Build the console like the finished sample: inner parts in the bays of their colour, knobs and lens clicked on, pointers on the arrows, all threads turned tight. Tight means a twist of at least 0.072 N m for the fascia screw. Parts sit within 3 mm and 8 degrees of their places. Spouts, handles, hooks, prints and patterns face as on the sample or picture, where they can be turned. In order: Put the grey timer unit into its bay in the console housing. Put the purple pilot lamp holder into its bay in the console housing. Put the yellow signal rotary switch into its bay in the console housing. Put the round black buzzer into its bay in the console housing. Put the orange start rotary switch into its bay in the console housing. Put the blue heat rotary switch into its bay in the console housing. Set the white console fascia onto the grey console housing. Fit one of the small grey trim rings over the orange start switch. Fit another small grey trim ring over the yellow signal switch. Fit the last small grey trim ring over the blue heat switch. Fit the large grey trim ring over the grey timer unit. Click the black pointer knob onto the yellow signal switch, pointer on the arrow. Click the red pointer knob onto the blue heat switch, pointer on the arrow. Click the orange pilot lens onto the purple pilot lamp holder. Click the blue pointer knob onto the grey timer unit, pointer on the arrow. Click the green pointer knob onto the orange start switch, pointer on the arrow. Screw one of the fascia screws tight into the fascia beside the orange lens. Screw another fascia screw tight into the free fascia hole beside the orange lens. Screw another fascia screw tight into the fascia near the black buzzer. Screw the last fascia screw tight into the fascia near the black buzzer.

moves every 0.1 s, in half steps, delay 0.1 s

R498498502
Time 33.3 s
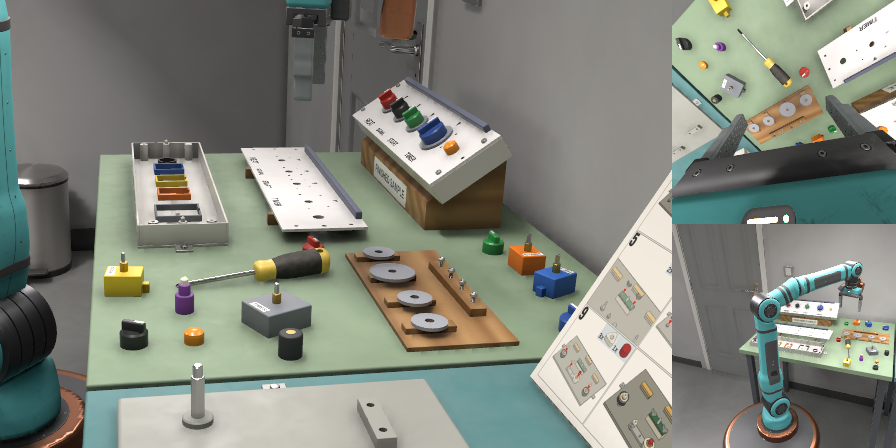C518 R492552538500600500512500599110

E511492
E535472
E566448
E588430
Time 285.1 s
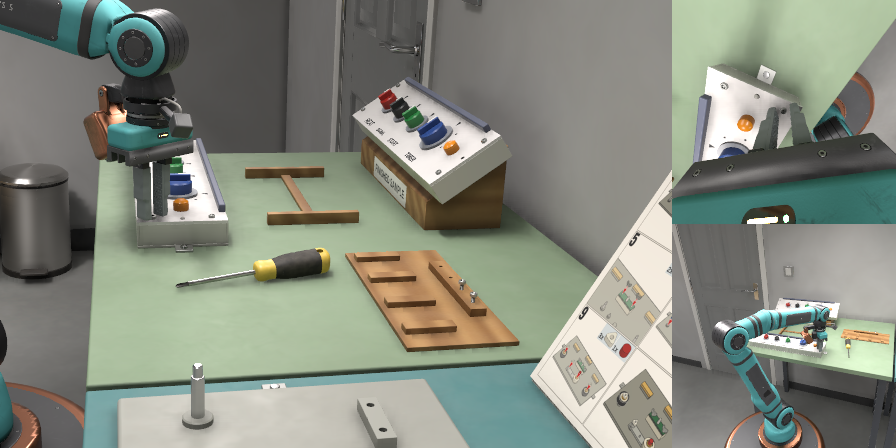C518 R439601559500600500441500419018

R497498499500486500500
hold
R498500501
R498500501500512500500
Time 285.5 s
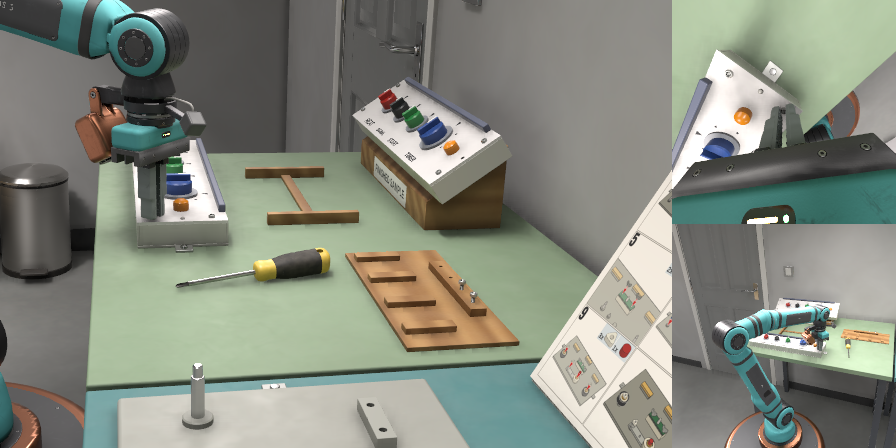C518 R439601559500600500454500411007

R498500501500544500500
R498500501500580500500
R498500501500610500500
R498500501500626500500
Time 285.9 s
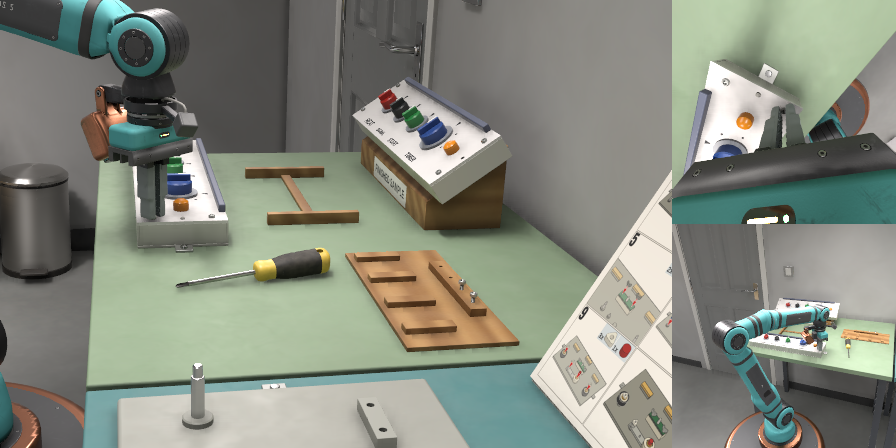C518 R439601559500600500430500429007

R497500500500634500500
R497500501500636500500
R498500499500636500500
R498500500500636500500
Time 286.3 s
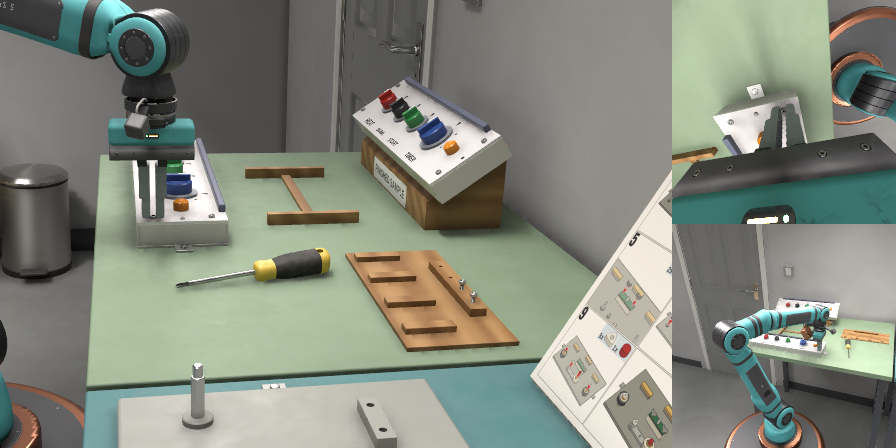C518 R439601559500600500400500501007

R498500500500636500500
R498500501500636500500
R497500499500636500500
R497500500500636500500
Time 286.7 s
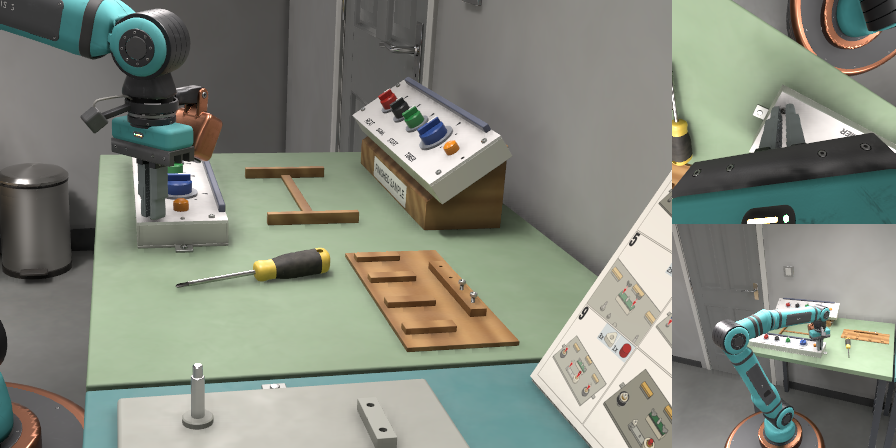C518 R439601559500600500433500575007

R497500500500636500500
R497500501500636500500
R496500501500636500500
R496500502500636500500
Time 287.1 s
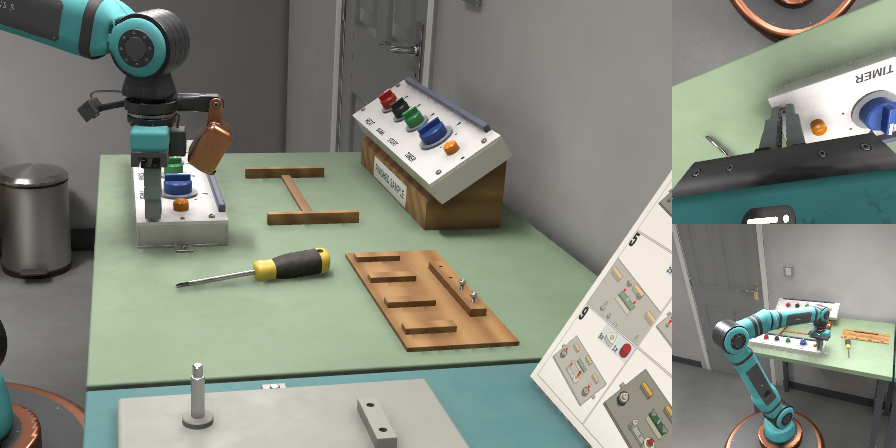C518 R439601559500600500510500599007

R496500501500636500500
R496500502500636500500
R497500502501638502500
R496500502500638503500
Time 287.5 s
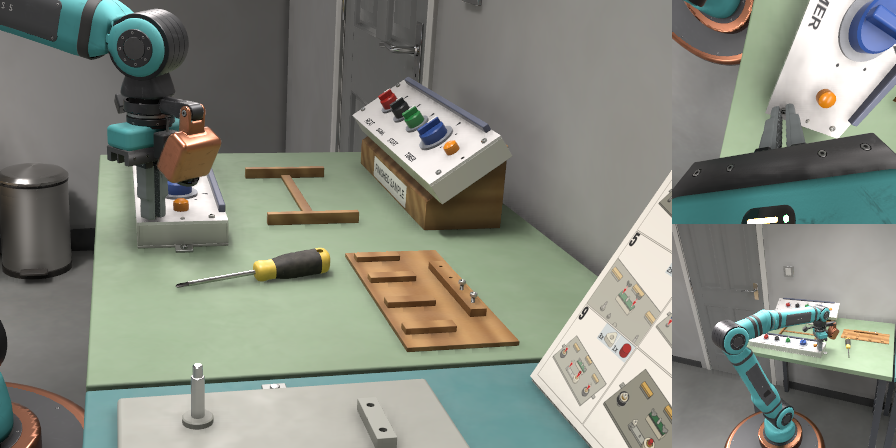C518 R439601559501600500580499560007

R497500501501636503500
R497500501499636502500
R498500502500636500500
R498500502500636500500
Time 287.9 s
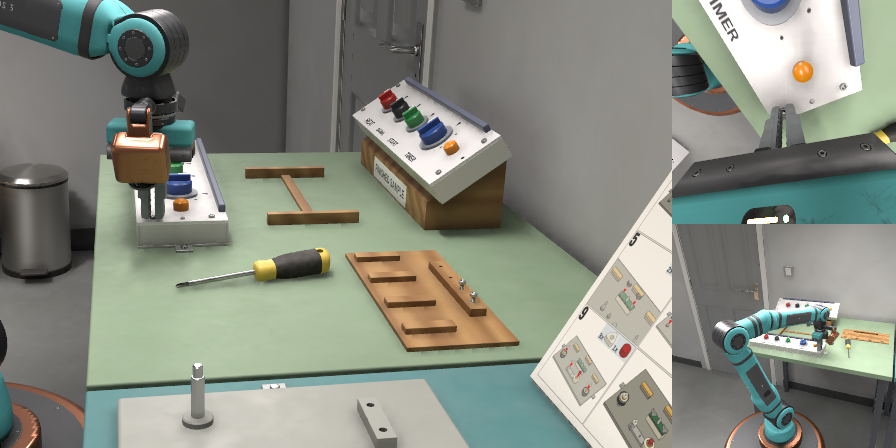C518 R439601559500600500598500481007

R498500501500636500500
R498500501500636500500
R498500501500632500500
R499500502502618501500
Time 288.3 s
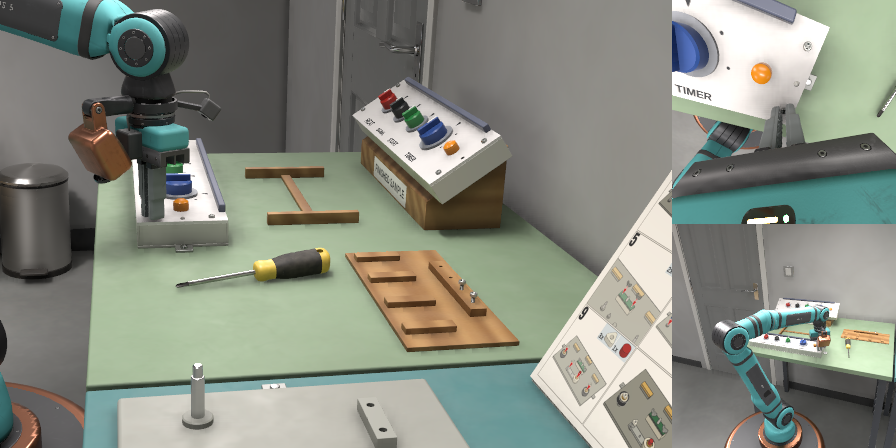C518 R439601559500600499552499415007

R497500501502594501500
R498500501502558501500
hold
R498500502500508500500
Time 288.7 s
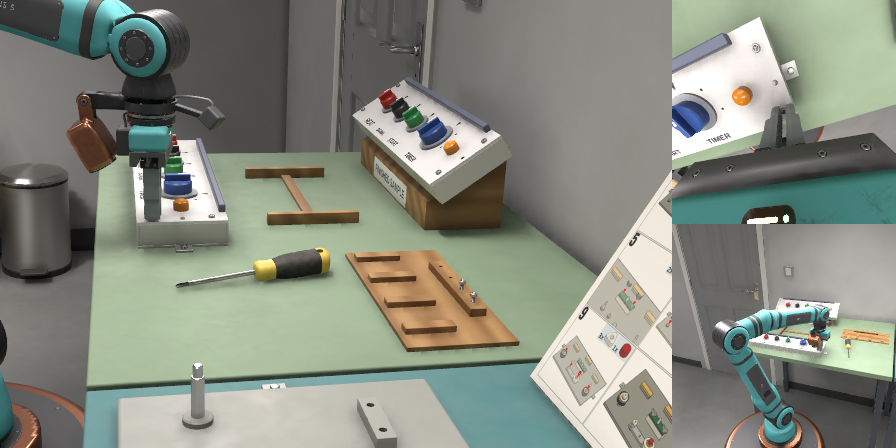C518 R439601559500600500502500400007

hold
hold
hold
R498500500500498500510
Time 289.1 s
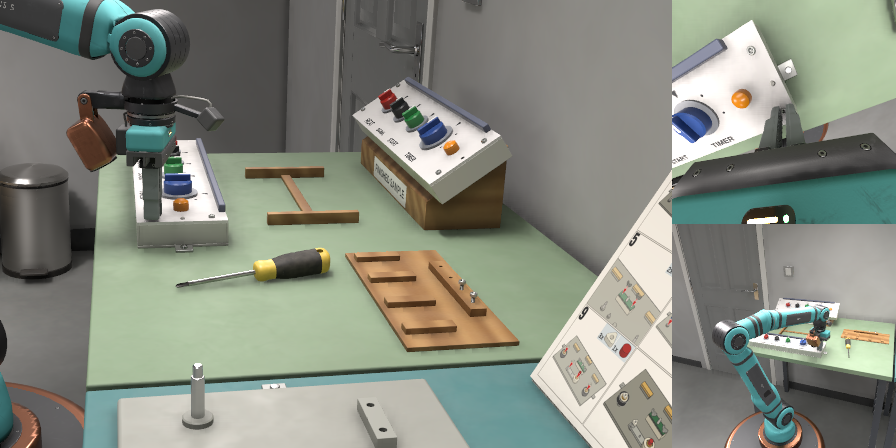C518 R439601559500600500500500400007

hold
hold
hold
R498498500500492500500
R498498502500466500500
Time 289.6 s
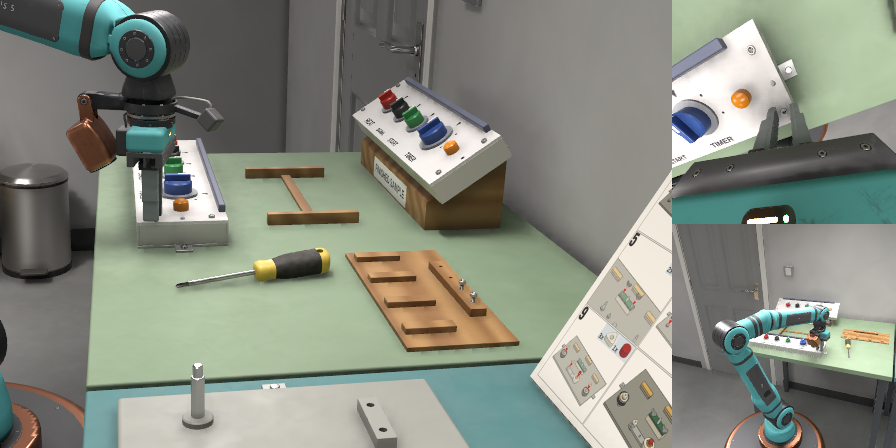C518 R439602559500600500501500400017

R498498502500432500500
R498498500500400500500
R498498500500380500500
R500498500501370498500
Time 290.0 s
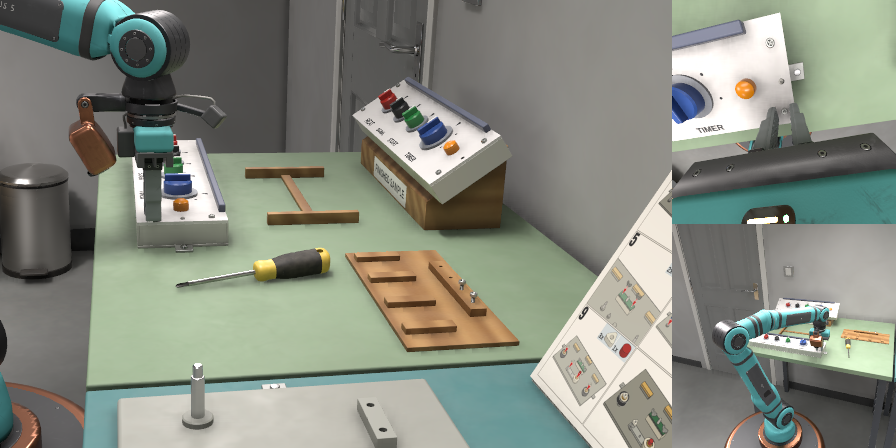C518 R439602559500600500542500409017

R500498500501368498500
R499498501500366500500
R497498500500366500500
R498498501500366500500
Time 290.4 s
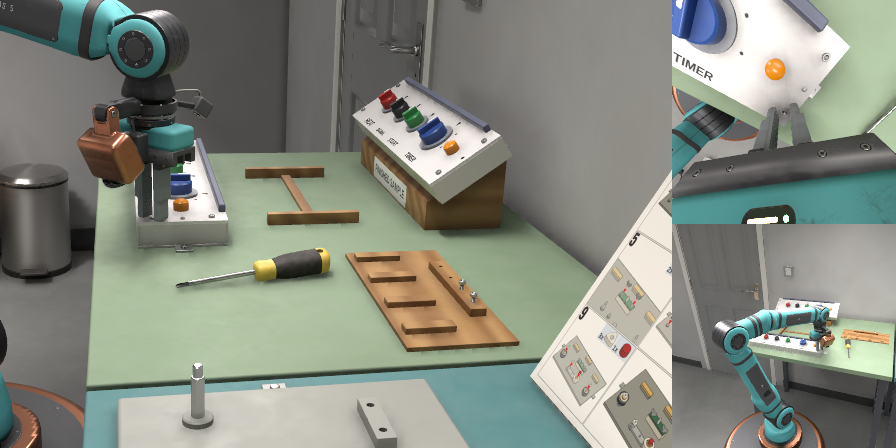C518 R439602559500600500591500458017

R498498500500368500500
R498498500500368500500
R498498500500366500500
R498498499501366498500
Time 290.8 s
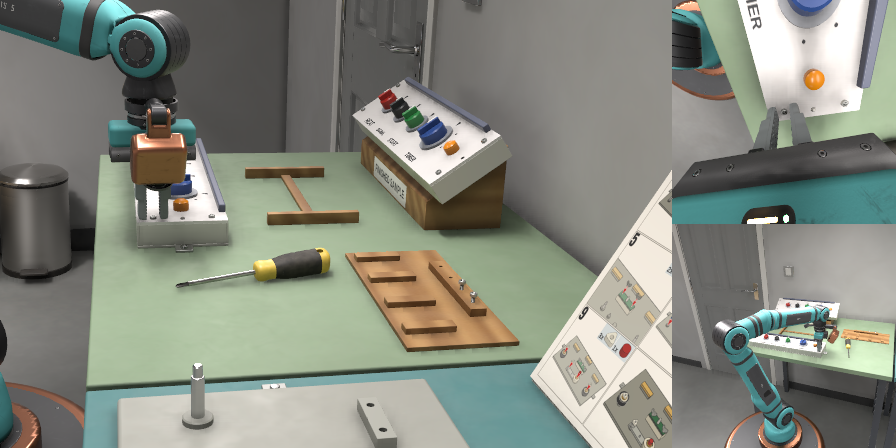C518 R439602559500600500593500537017

R497498501501366498500
R497498500501368499500
R498498501500372500500
R500498500500386500500
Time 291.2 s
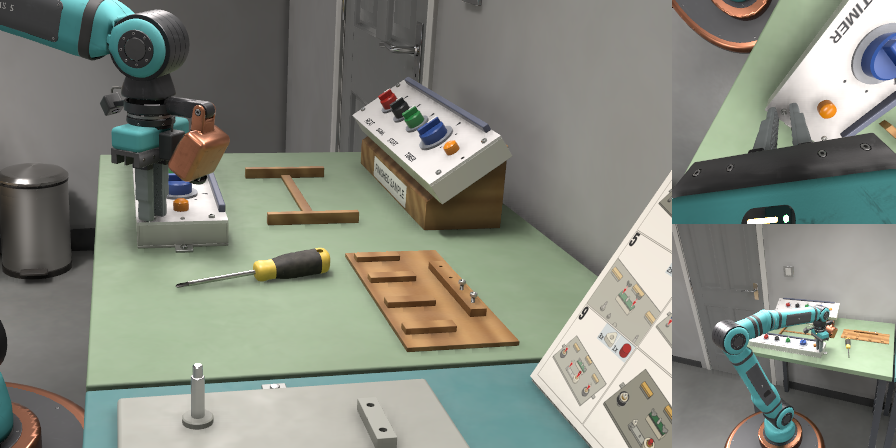C518 R439601559500600500527500596017

R500498500500408500500
R498498500500438500500
R498498500500464500483
R498498500500482500500
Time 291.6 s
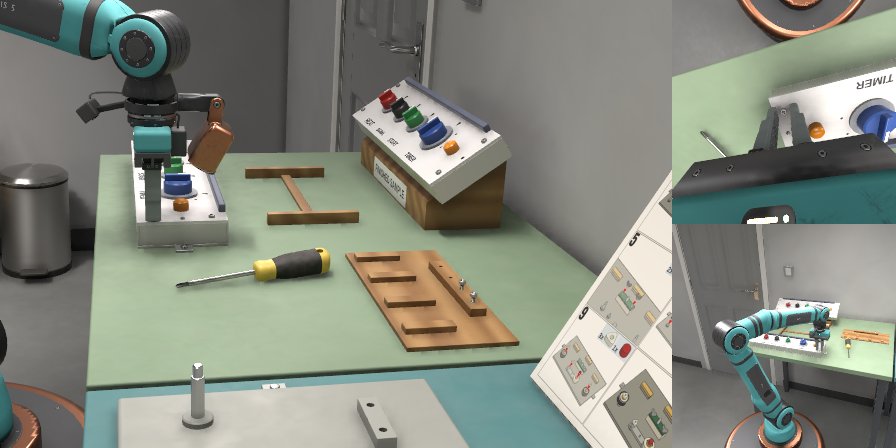C518 R439601559500600500475500597017

hold
hold
R497498501501508498500
R497498501501536498500
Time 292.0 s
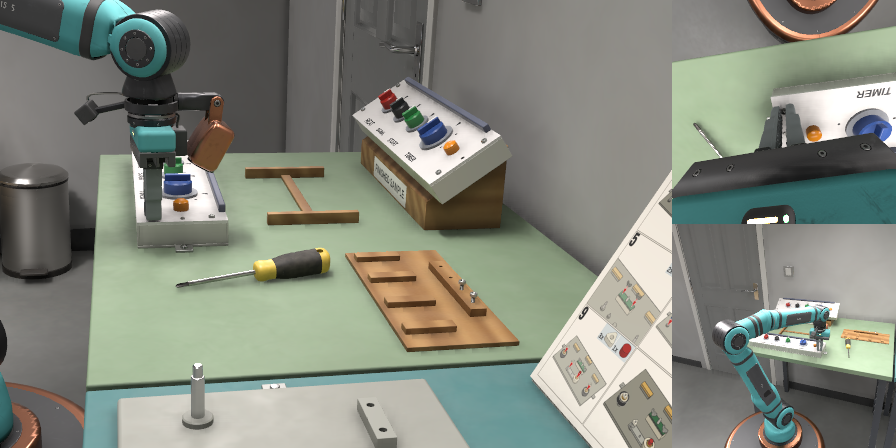C518 R439601559500600500470500595007

R498498501500570500500
R498498501500604500500
R498498502500624500500
R498498500500632500500
